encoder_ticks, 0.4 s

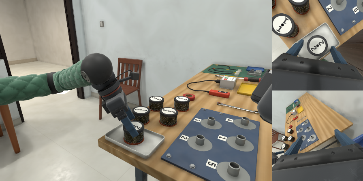R joints 60 121 -41 142 75 -43 -118, 505 -531 245, 87 -5 -49, -17 -97 -19, 110. L joints 80 21 -71 122 67 -93 -124, 618 -137 54, 35 -29 -89, -64 -77 1, 92. Torso joints 475. Camera 290 -478 340, 67 66 -34, 69 -72 -2
2730,3424,1585,3661,2905,1558,707,110,2962,2286,1237,3437,2807,995,637,92,475

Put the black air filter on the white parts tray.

2730,3424,1584,3661,2905,1558,707,110,2974,2289,1248,3442,2825,985,640,92,475
